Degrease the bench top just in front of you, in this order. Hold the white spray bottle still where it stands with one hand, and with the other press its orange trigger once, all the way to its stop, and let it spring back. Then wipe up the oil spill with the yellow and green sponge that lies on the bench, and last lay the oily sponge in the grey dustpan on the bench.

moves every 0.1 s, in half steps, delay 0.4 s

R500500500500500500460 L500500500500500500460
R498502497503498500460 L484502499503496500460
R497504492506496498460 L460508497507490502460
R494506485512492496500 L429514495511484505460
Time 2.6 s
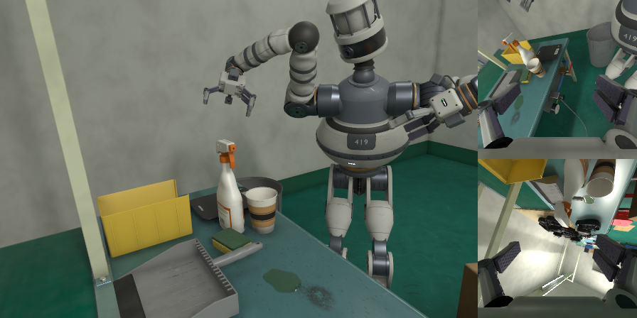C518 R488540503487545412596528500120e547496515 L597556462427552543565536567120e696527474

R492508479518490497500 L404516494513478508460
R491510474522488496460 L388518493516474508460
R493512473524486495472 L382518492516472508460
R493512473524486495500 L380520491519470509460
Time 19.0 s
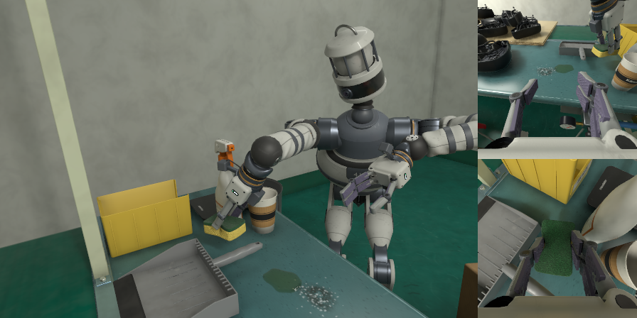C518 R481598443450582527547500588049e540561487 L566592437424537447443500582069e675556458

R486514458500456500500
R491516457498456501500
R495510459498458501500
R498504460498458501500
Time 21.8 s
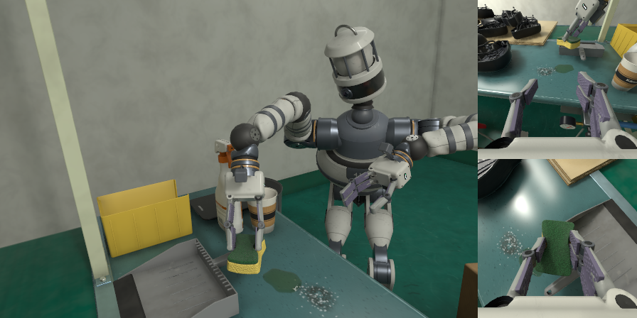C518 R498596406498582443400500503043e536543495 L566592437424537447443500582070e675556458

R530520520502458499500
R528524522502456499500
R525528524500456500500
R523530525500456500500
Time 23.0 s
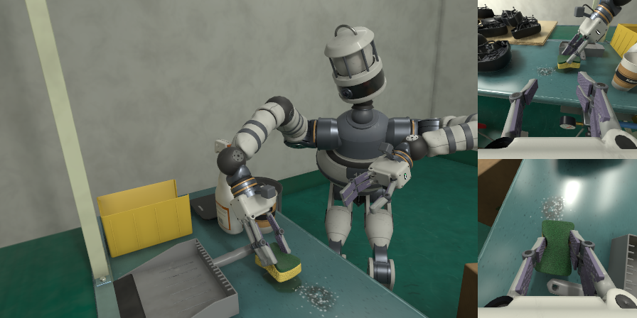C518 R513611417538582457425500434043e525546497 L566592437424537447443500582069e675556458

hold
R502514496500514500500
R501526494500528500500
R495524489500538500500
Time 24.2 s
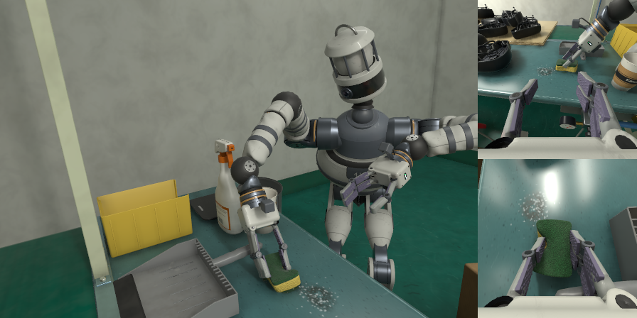C518 R511617413521582447407501464043e531543496 L567592438424537447443500582070e675556458

R558506447
R560506446
R560506446
R555508450
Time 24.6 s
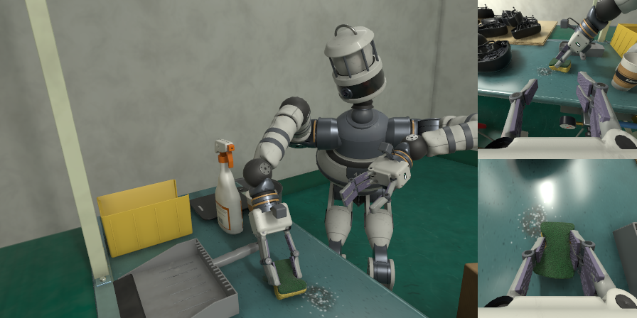C518 R517617405518582446405500469043e536547493 L566592438424537447443500582070e675556458

R552508462499500498500
R552508494
R549508526499500498500e536446518
R525508541e518436524
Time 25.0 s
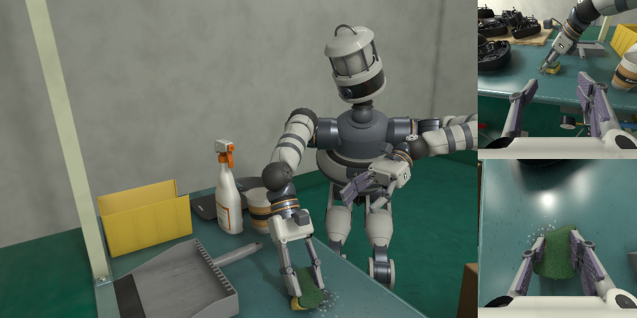C518 R528617395517582446405499469043e541557488 L566592438424537447443500582070e675556458

R497508540502500499500e495452521
R468508538503502498500
R458506541
R452506545502502499500
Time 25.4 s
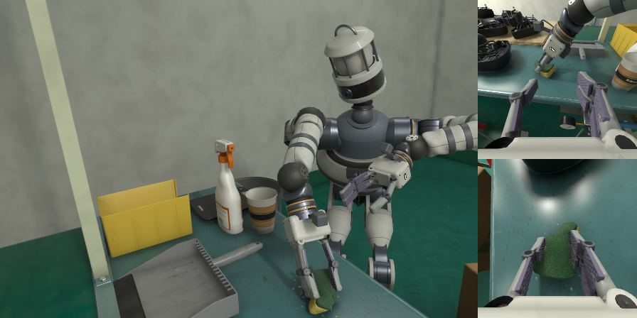C518 R535617397516581444405499470043e547550490 L566592438424537447443500582070e675556458

R450506547503502500500
R447506546503504500500
R447506546
R452506543503502500500
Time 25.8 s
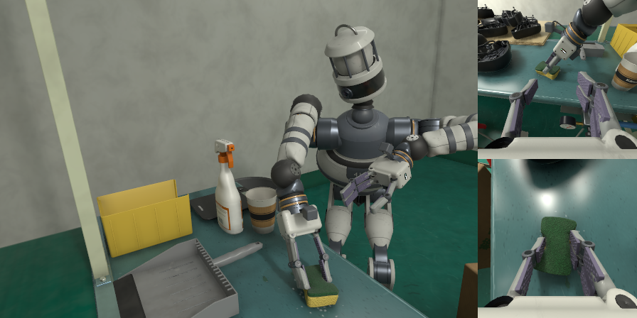C518 R530617403517581444404500472043e544545493 L567592437424537447443500582070e675556458

R453506534503502500500
R447506512504504502500
R438502486502506503500
R446488467
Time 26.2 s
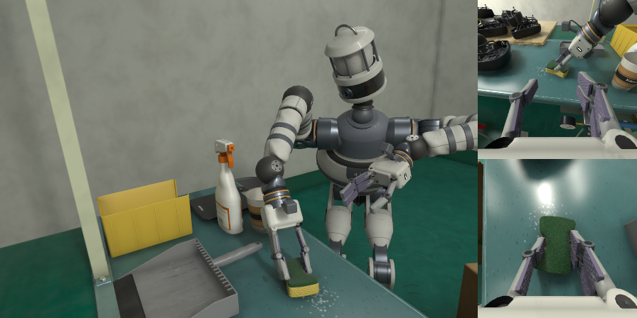C518 R520617412516581444404500473043e537538498 L566592437424537447443500582070e675556458

R463470460501506502500
R477446465501512502500
R481428477500522500500
R473418490498532501500
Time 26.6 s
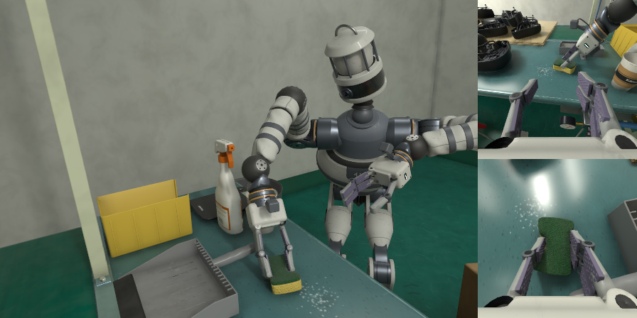C518 R512617413514582444403500476043e534539498 L567592438424537447443500582070e675556458

R462420496498538501500
R448438496498542501500
R440460497500544500500
R432480495500544500500
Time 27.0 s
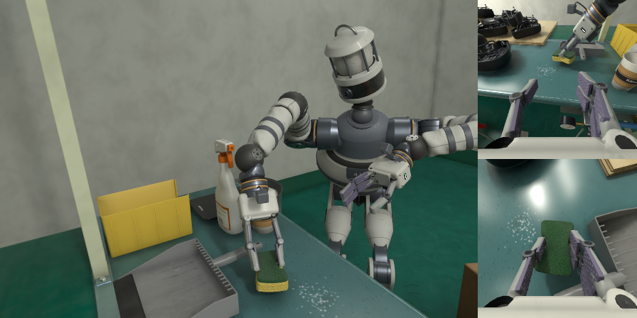C518 R506605407507582443401501489043e536542496 L566592437424537447443500582070e675556458

R431488494500542500500
R441492494498534501500
R456494495498524501500
R478496497
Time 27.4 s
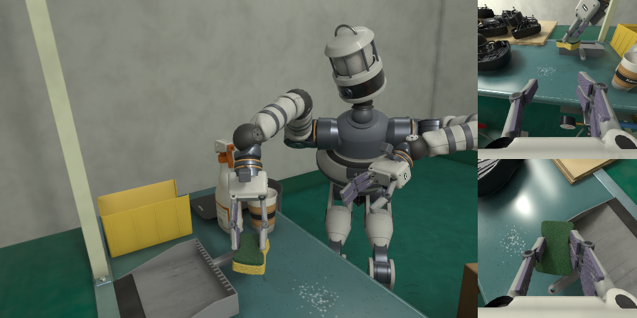C518 R497596407493582443401500513043e538541496 L566592437424537447443500582070e675556458

R490500500500506500500
hold
R500500500
hold
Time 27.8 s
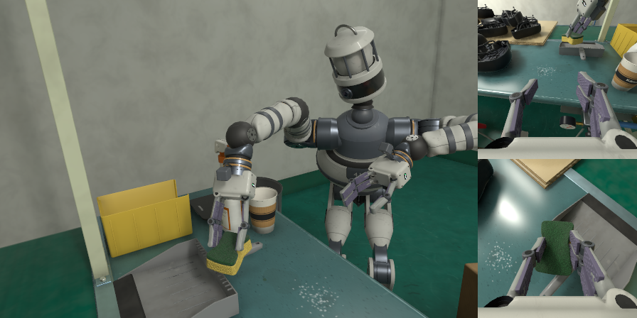C518 R486594406481582446406500534043e534547493 L566592437424537447443500582070e675556458

hold
hold
R522504499500496500500
R546508499500492500500
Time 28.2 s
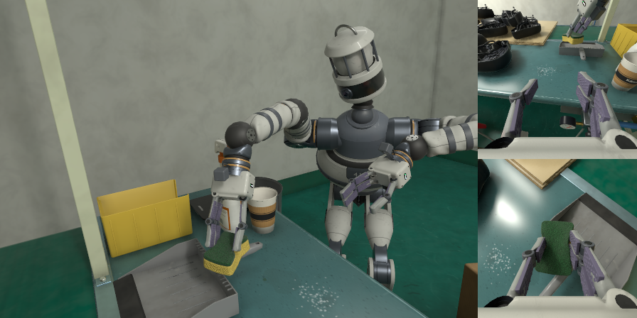C518 R486594406480582446406500535043e534548493 L566592437424537447443500582070e675556458

R576516499500486500500
R590524498501480502500
R602532497501476502500
R604538496500472500500e542482509
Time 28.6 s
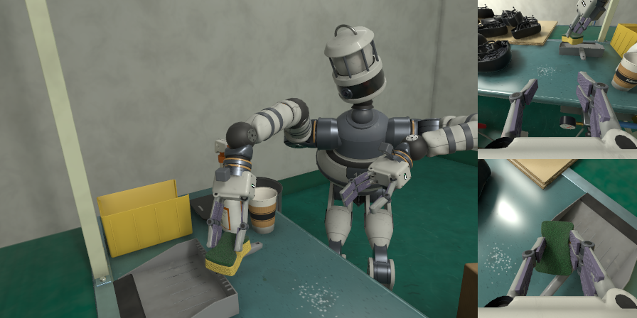C518 R488595405481582446406500533043e535547493 L566592437424537447443500582070e675556458

R601544495502466499500
R592548494502464499500
R585548490502466499500e498500501
R573548488500472497500
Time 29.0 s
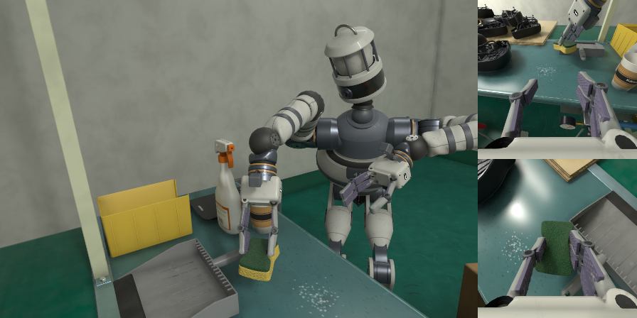C518 R505599405488582444402499521043e546543494 L566592437424537447443500582070e675556458

R554542485499480498500
R535538484
R522536486500496500500
R515534489
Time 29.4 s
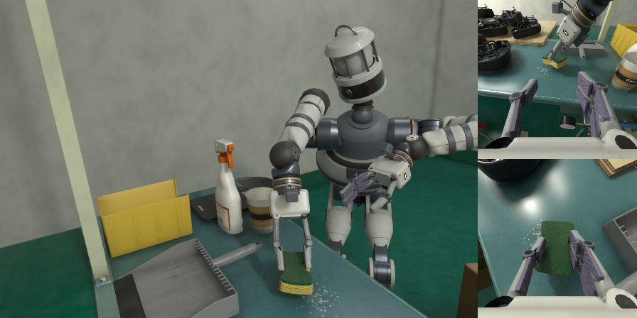C518 R524610403502582443400500496043e549542495 L566592437424537447443500582070e675556458

R517522483500496500500
R530514473502494499500
R540510466502492499500
R540508466500492497500
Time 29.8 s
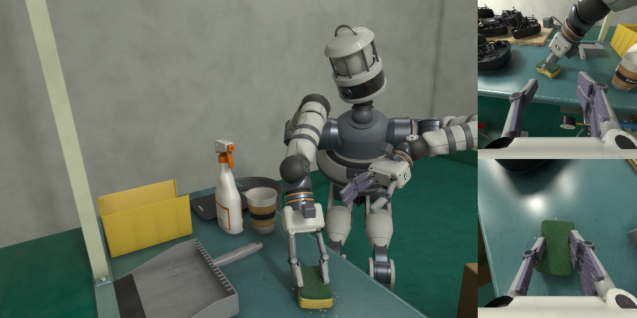C518 R529616400504582443400500492043e550545493 L566592437424537447443500582070e675556458

R513508488499494498500
R487508512499496498500
R462506533
R450506544502498499500
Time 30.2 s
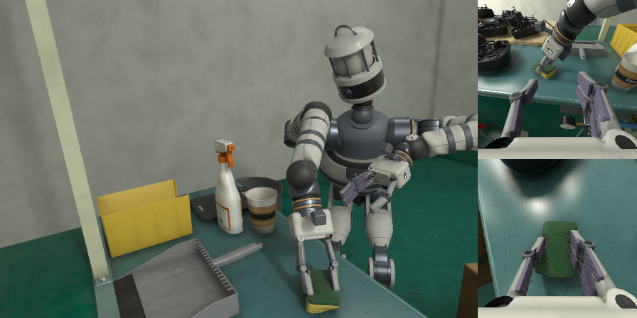C518 R535617395506582443401499488043e551552490 L566592438424537447443500582070e675556458

R442506550502496499500
R439506552e455460523
R436506552e453464524
R439504552504498502500e455470523
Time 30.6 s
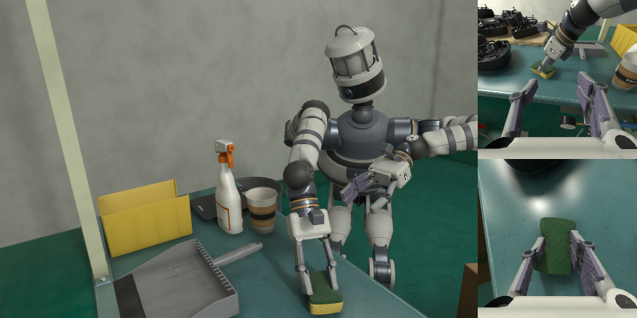C518 R530617399508581443401500486043e548547492 L567592437424537447443500582070e675556458

R445506547e464476522
R450506539e473484515
R450506517503504500500e484502502
R446506495503508500500
